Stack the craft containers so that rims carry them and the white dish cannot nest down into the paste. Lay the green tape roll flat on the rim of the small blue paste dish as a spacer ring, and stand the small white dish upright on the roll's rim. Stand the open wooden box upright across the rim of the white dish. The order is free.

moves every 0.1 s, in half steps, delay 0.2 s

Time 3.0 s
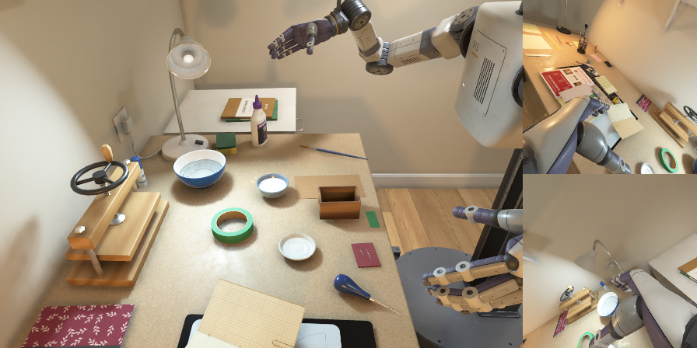C535 R516576503450535421417505555096t515488623i521606624m504606625r487607622l472604602e601611578 L554588332437551558557480580096t515512623i521394624m504394625r487393622l472396602e645628337

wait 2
Li501500500r500511501l500502501
Li502500500m501500500r500542494l502524507
Li502500500m502500500r502564467l506554496
Lr503551448l507561468
Ll505539455
Ll501511465
Ll500499483
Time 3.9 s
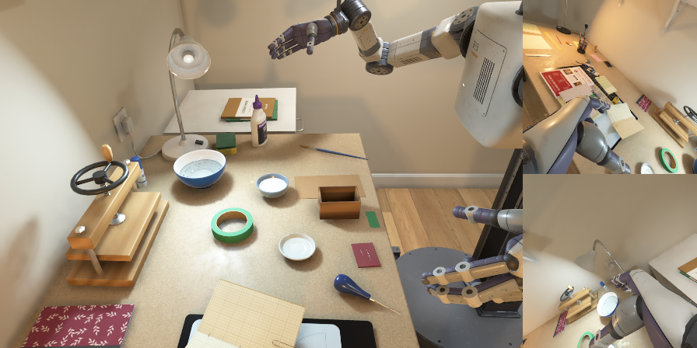C535 R516576503450535421417505555096t515488623i521606624m504606625r487607622l472604602e601611578 L554588332437551558557480580096t515512623i523395624m506394625r489457591l477450598e645628337

Lt500499500i501501500m500501500r500500495
L492504506t500488501i501515501m500512500l501500497
L481512517498500499500i500515501
L464522533497500497500t500486501i500513500m500512500
L449532548495500496500t500488500i500511500m500512500
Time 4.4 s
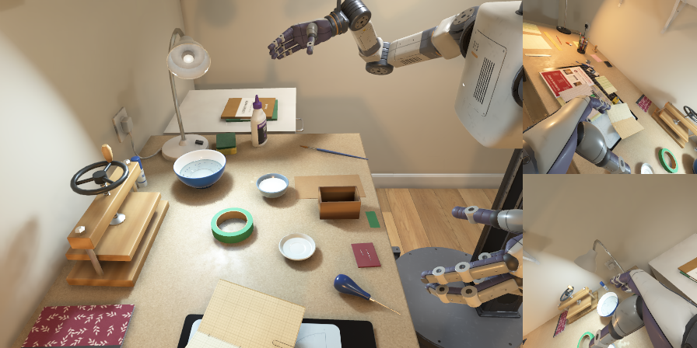C535 R516576503450535421417505555096t515488623i521606624m504606625r487607622l472604602e601611578 L553589333437551558557480580096t515509624i524399625m506397625r490460567l479461560e645628337

L436538559493502496500t500487500i500512500m500512500
L430542566491502495500t500487500i500512500m500512500
L427544567489502495500t500488500i500511500m500512500
L427546569490502493500t500491500i500505500m501510500
L427544569488502492500t500498500i500504500m501505500
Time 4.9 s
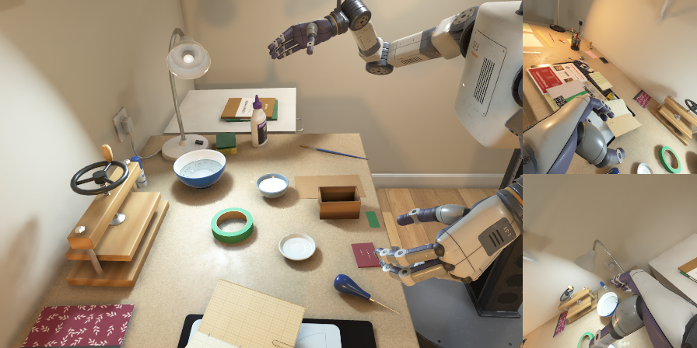C535 R516576503450535421417505555096t515488623i521606624m504606625r487607622l472604602e601611578 L540597345439556556557483580054t515488624i524421625m506417625r490460567l479461560e642626335

L425544568488500492500t500498500m500503500
L425544568488500492500t500498500i500503500l500500499e432442467
L427542567490502493500t501491498i499505499m500505498r500500498l500500498e425442473
L428542563488502492500t500497500i500501500m500502500r500500499l500500499e413460490
L428544563488500492500t500501500i500498500m500499500l500500501e401496518
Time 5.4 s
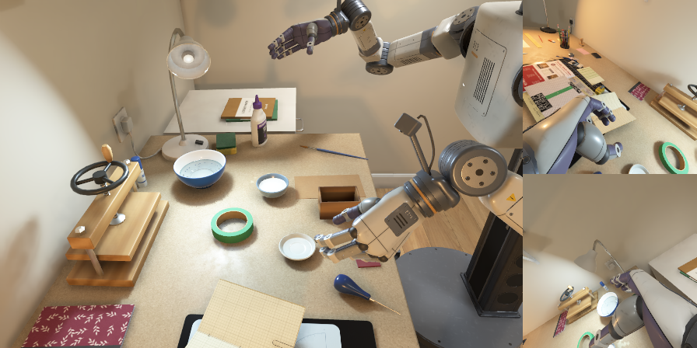C535 R516576503450535421417505555096t515488623i521606624m504606625r487607622l472604602e601611578 L521609362444566550557487581037t515480624i524428625m506427625r490460566l479461560e628616328

L426544564488500492500r500499501l500500501
L424546570488502492500
L424546572488504492500
L426546573488502492500
L427544569488502492500
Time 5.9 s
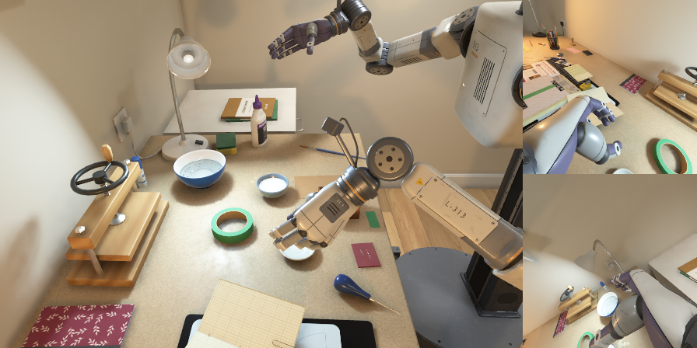C535 R516576503450535421417505555096t515488623i521606624m504606625r487607622l472604602e601611578 L503620378449574543557492581036t515478624i524428625m506427625r490460566l479461560e604616334

L427546569488502492500
L427548567489502495500
L429552569489500495500
L432552564491500495500e444504574
L438552557493500496500
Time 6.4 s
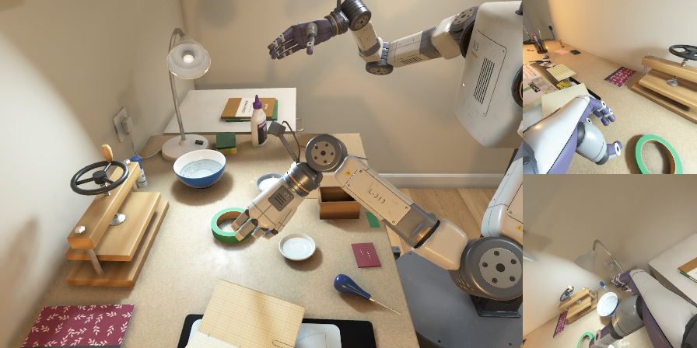C535 R516576503450535421417505555096t515488623i521606624m504606625r487607622l472604602e601611578 L486631394455581537559496581036t515479624i524428625m506427625r490459566l479461560e583624354

L453550543495500496500
L470542527
L487528511498500499500
L495514503
hold
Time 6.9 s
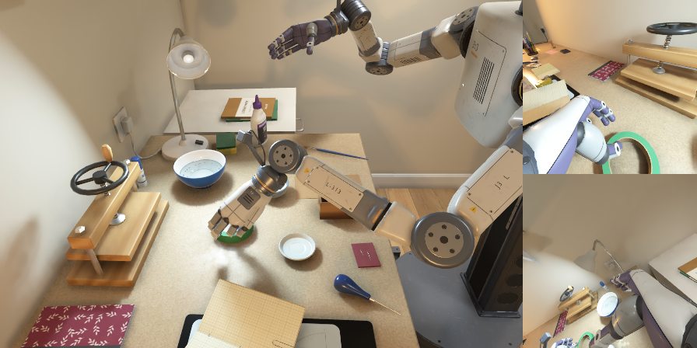C535 R516576503450535421417505555096t515488623i521606624m504606625r487607622l472604602e601611578 L470644409459586531559500580036t515479624i524428625m506427625r490459566l479461560e573625370

hold
hold
L498508501
L495518505t500495500i500504500m500505500
L492530506
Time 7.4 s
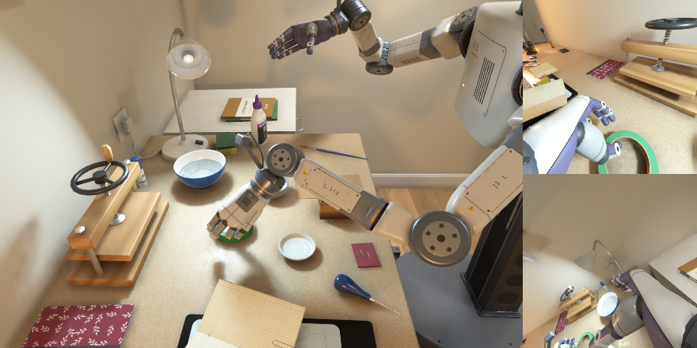C535 R516576503450535421417505555096t515488623i521606624m504606625r487607622l472604602e601611578 L469647409459586530559500580036t515479624i524428625m506427625r490459566l479461560e573625371

L492534506i500504500
L495532503t500496500i500504500m500505500
L498522501i500504500
L500512500t500496499i500502499m500502499r500500499
Lt500498500i500502500m500501500r499500500
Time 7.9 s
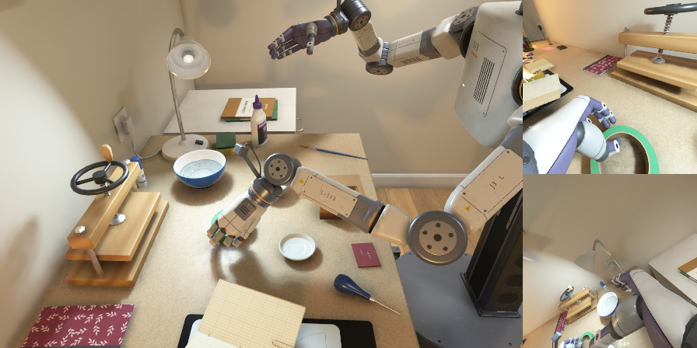C535 R516576503450535421417505555096t515488623i521606624m504606625r487607622l472604602e601611578 L468654411459586530559500580024t515473624i524433625m506434625r490459566l479461560e573627373

Lt500494498i500503499m500503499r500500499l500500499
Lt500498501i500502501m500503501r500500501l501500500
Lt500498501i500503501m500504501l501500500
Li500503501m500503501l500500501
Lt500496500i500506500m500505500
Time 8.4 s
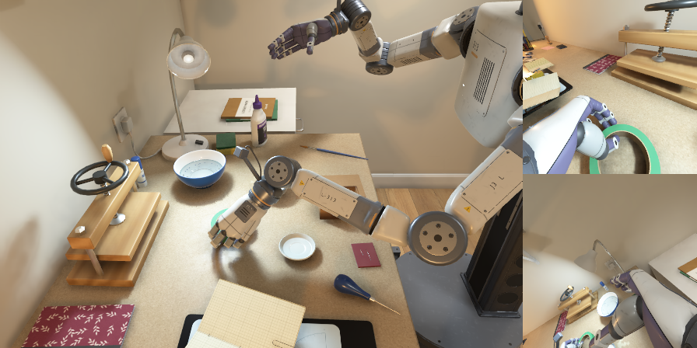C535 R516576503450535421417505555096t515488623i521606624m504606625r487607622l472604602e601611578 L468655411459586531559500580016t515468624i524437625m506438625r490460566l479461559e573627373

Lt500495500i500507500m500506500
Lt500499500i500506500m500501500r500500499
Lt500495499i500503499m500503499
Lt501486495i499505497m500506496r500500497l500500498
Lt502478492i498508496m499509495r500500497l501500497
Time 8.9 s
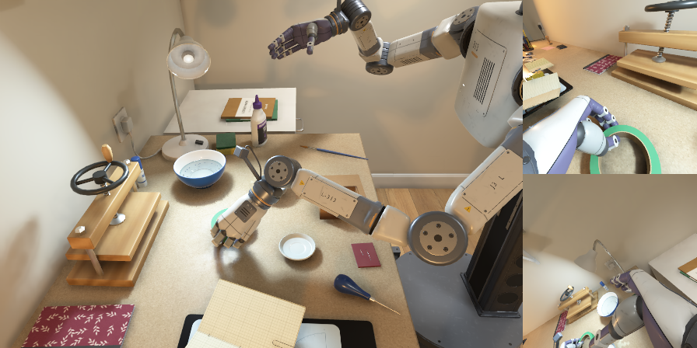C535 R516576503450535421417505555096t515488623i521606624m504606625r487607622l472604602e601611578 L468655410459586530559500580011t515468625i524443626m506442626r490460567l479461560e573627373

Lt502477491i498510496m499510495r500500497
Li497511496m499511495r500500497l501499497
Lr500500497
Lr500500497l500500498
Lr500500497l500500498
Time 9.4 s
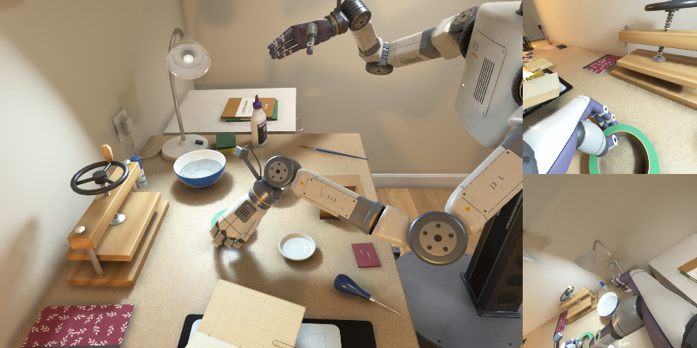C535 R516576503450535421417505555096t515488623i521606624m504606625r487607622l472604602e601611578 L468655411459586530559500580008t515465624i524443625m506442625r490460562l479460556e573627373

hold
Lr500499497l500499498
L500490500
L501472502500502500500
L508450515500506500500r499499499l500499498e493486490
L525438536500510500500e492486492
L542442559502514501500e497494497
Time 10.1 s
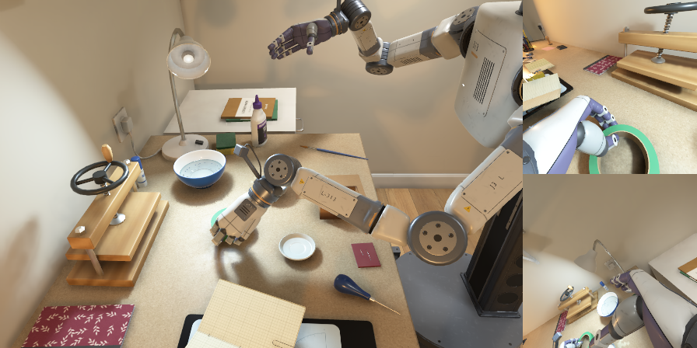C535 R516576503450535421417505555096t515488623i521606624m504606625r487607622l472604602e601611578 L468653411459586531560500580008t515465624i523443625m506442625r490459557l479459553e573627373

L555454580502518501500r500499499e500502506
L560470589500520500500e502510515
L563478594500520500500e500512521
L562490590500518500500e501514525
L557498585500516500500e503514528
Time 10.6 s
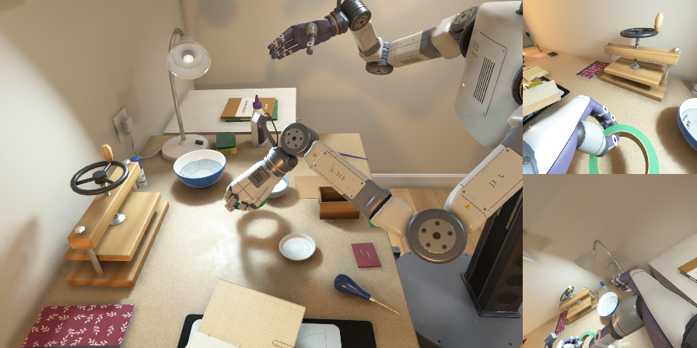C535 R516576503450535421417505555096t515488623i521606624m504606625r487607622l472604602e601611578 L478640426462585536569500572008t515465624i523443625m506442625r490458556l478458551e572626373

L545510569501512498500e506516524
L529522544501508498500e506516516
L515524521e509512507
hold
hold
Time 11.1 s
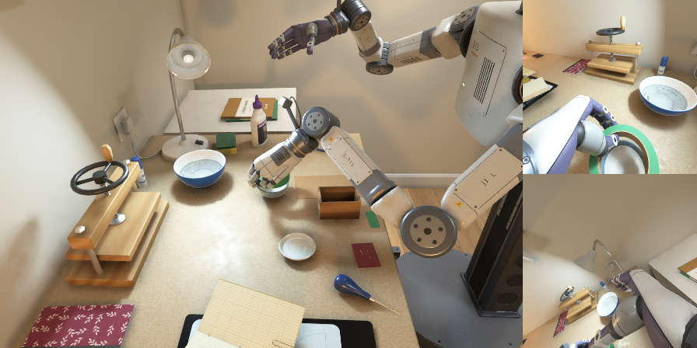C535 R516576503450535421417505555096t515488623i521606624m504606625r487607622l472604602e601611578 L491640445467586540577500563008t515465624i523443625m506442625r490458556l478458551e573630379

hold
hold
L498502499
L498504499
L500508500
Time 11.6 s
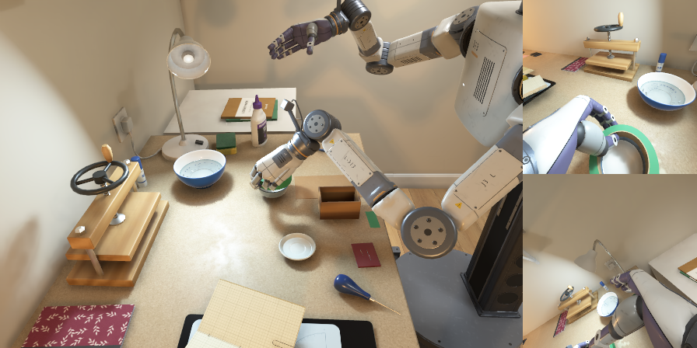C535 R516576503450535421417505555096t515488623i521606624m504606625r487607622l472604602e601611578 L492643446468586540578500563008t515465624i523443625m506442625r490458556l478458551e574631379

L500510500
L498510499
L498510499
L500510500
hold
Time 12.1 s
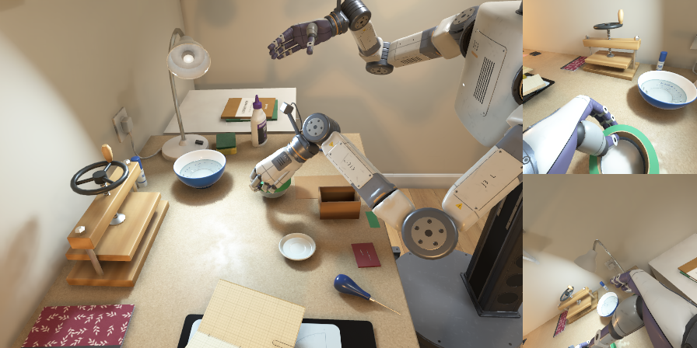C535 R516576503450535421417505555096t515488623i521606624m504606625r487607622l472604602e601611578 L491645446468586540578500563008t515465624i523443625m506442625r490458556l478458551e574631380

hold
hold
L500502500t501487496i499507498m500506498
Lt500498500i500501500m500501500
Lt500502500i500498500m500498500
Lt500503500i500496500m500496500
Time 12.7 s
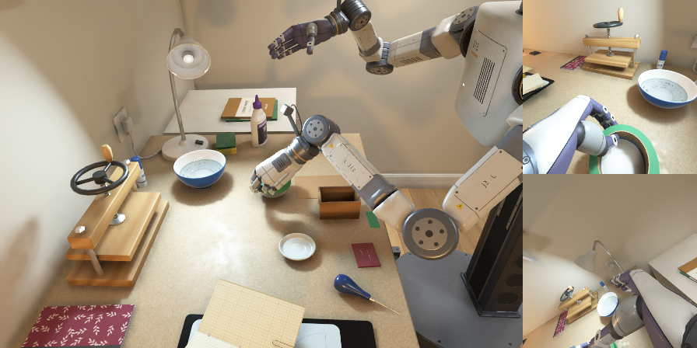C535 R516576503450535421417505555096t515488623i521606624m504606625r487607622l472604602e601611578 L492646446468586540578500563008t515465624i523443626m506442625r490458556l478458551e575632380

Lt500507499i500491499m500492499r500501501l500501501
Lt500510500i500490500m500490500r500503503
Lt500507500m500493500r500502506l501502505
Ll501501504
Ll501502504
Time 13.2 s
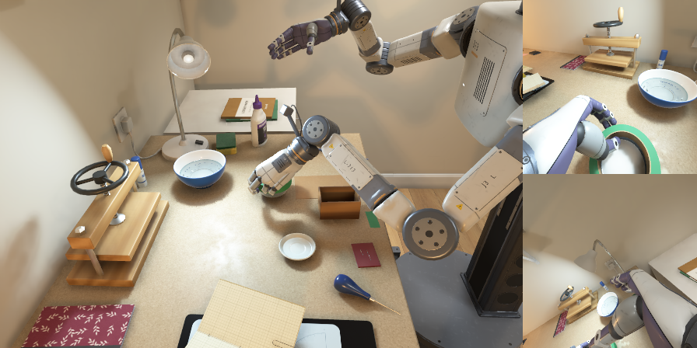C535 R516576503450535421417505555096t515488623i521606624m504606625r487607622l472604602e601611578 L492646446468586540578500563024t515473624i523434625m506434625r490459557l478459552e575632380

Lr500500502l500500504
Lr500500502l500500504
Lr500500502
Lr500500502
Li501500500r500500502
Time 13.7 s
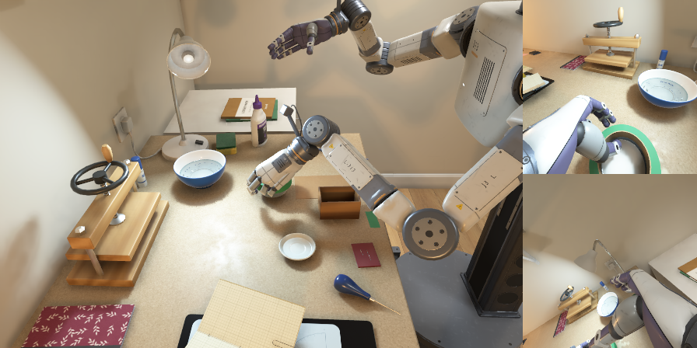C535 R516576503450535421417505555096t515488623i521606624m504606625r487607622l472604602e601611578 L492646446468586540578500563031t515476624i523431626m506431625r490460563l478461558e575632380

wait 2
L500486500
L501470498t500503500i500497500m500497500
L507458481496506499500t500515500i500485500m500485500
L518456459488510497500t500526500i500473500m500473500
L526470437481516493500t501529500i499470499m500468500e501472438
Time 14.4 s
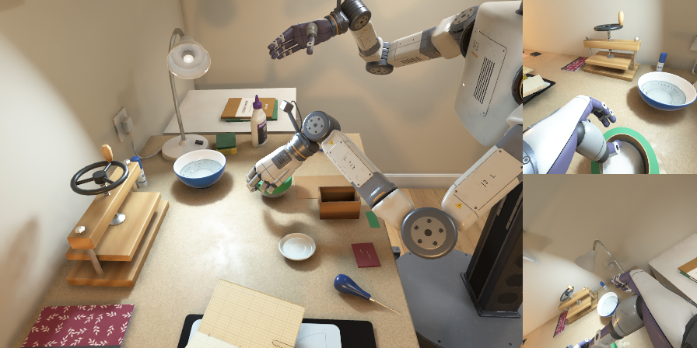C535 R516576503450535421417505555096t515488623i521606624m504606625r487607622l472604602e601611578 L492642446468586540578500562034t515478624i524429626m506429625r490460566l478461560e574631380

L530492423478520490500
L531508419474524489500t500512498
L532512422474524489500i500496499
L531514428472524488500
L530516429474524489500m500499500
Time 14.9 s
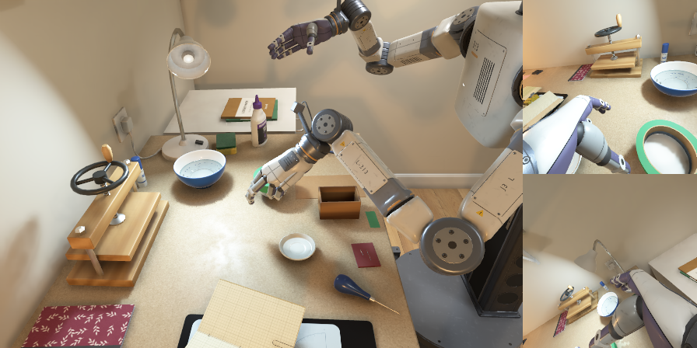C535 R516576503450535421417505555096t515488623i521606624m504606625r487607622l472604602e601611578 L499639428480594528587504548096t515510624i523396625m506395626r490460566l479461560e576625365

L529520427474524489500
L529522425474522489500
L531526428474520489500e533468443
L530532431478520490500
L523534448484514491500
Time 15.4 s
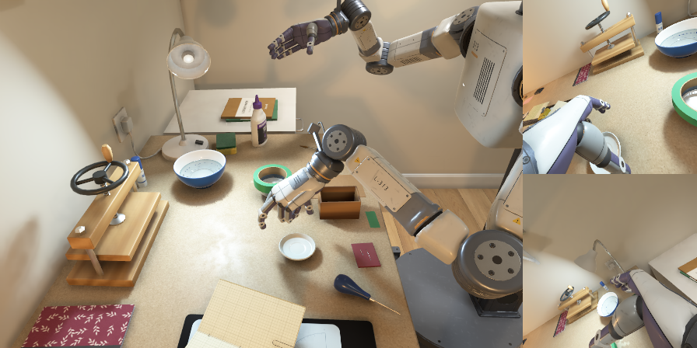C535 R516576503450535421417505555096t515488623i521606624m504606625r487607622l472604602e601611578 L507644409493599508596504528096t515512623i523394624m506394626r490460566l479461560e583619349

L513532468491508495500
L506522487
L502510494
hold
hold
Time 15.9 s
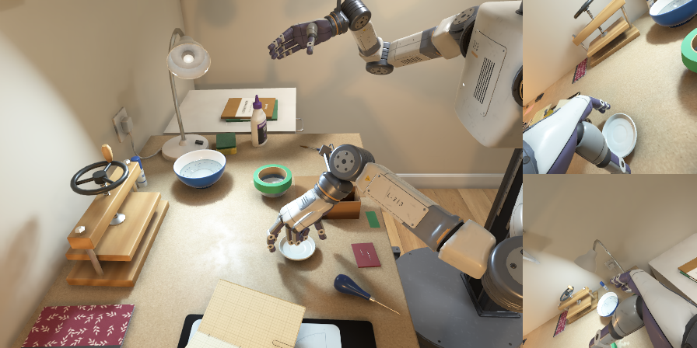C535 R516576503450535421417505555096t515488623i521606624m504606625r487607622l472604602e601611578 L512651399498600498598502519096t515512623i523394624m506394626r490460566l479461560e590615341

hold
L499502502
L499506502
L500510500
L500512500
L500512500
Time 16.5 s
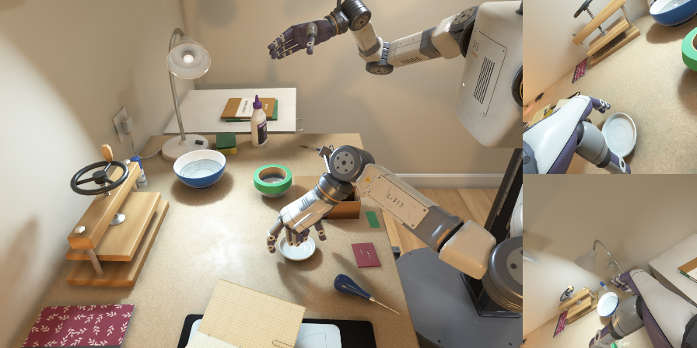C535 R516576503450535421417505555096t515488623i521606624m504606625r487607622l472604602e601611578 L512651399498600498598502520096t515512623i523394624m506394626r490460566l479461560e590615341

L499512502
L500512500
L500512500
L500512500
L500512500
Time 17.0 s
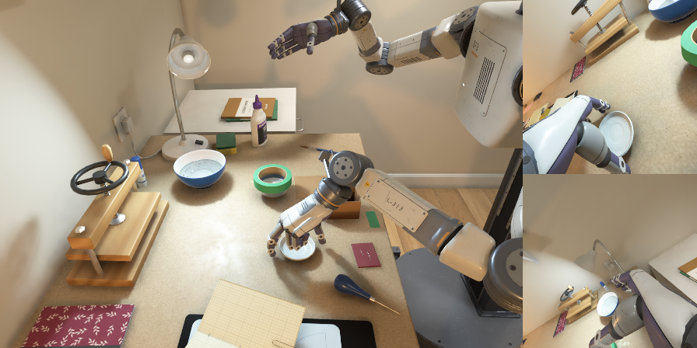C535 R516576503450535421417505555096t515488623i521606624m504606625r487607622l472604602e601611578 L512655399498600498598502520096t515512623i523394624m506394626r490460566l479461560e591616341

L500512500
L500512500
L500500500
hold
hold
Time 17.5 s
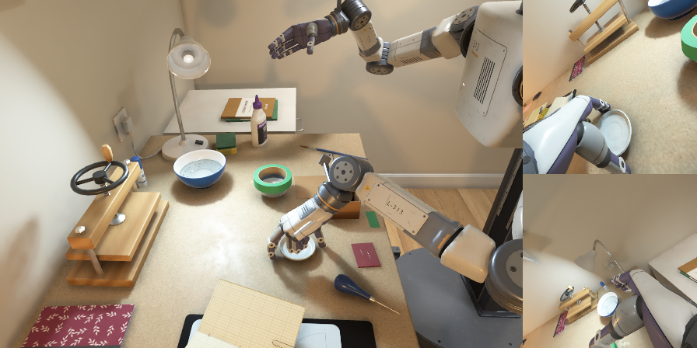C535 R516576503450535421417505555096t515488623i521606624m504606625r487607622l472604602e601611578 L512657399498600498598503520096t515512623i523394624m506394625r490460566l479461560e592617341

hold
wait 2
L501494502498500499500
L501488502t500490501i500505501m500505499
L501490502m500505499
Lt500492501i500506501m500505500
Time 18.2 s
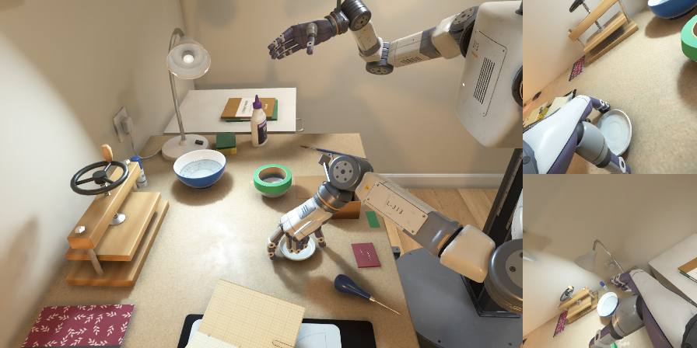C535 R516576503450535421417505555096t515488623i521606624m504606625r487607622l472604602e601611578 L512656399499600498598502520096t515512623i523394624m506393626r490460566l479461560e591617341

Lt500494500i500506500m500506500
Lt500494500m500506500
Li500504500m500506500
Lt500498500m500506500
L500498500i501500500m500501500
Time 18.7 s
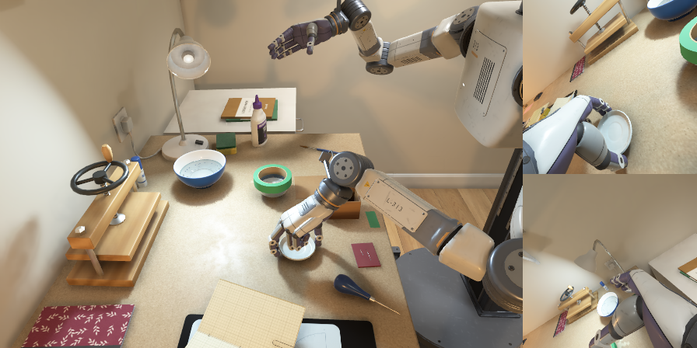C535 R516576503450535421417505555096t515488623i521606624m504606625r487607622l472604602e601611578 L512655399499600498598502520081t515499624i523404625m506403625r490460566l479461560e591617341

Lt500493500i500502500m500502500
Lt500487501i500504501m500503501r500499498l500500498
Lt500484500i499507501m500506500r500500497l501500497
Lt500487500
Lm500507500r500500497l501499497
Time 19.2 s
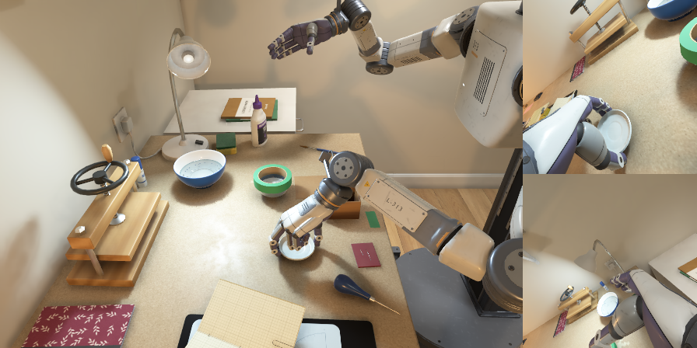C535 R516576503450535421417505555096t515488623i521606624m504606625r487607622l472604602e601611578 L512655399499600498598502520077t515496624i524404625m506404625r490459565l478461559e591617341

Li500508501r500500497
Ll500500498
L500500500r500500497l500500498
L500490500500502500500
L500474500500504500500i499507501r500499497l500499498
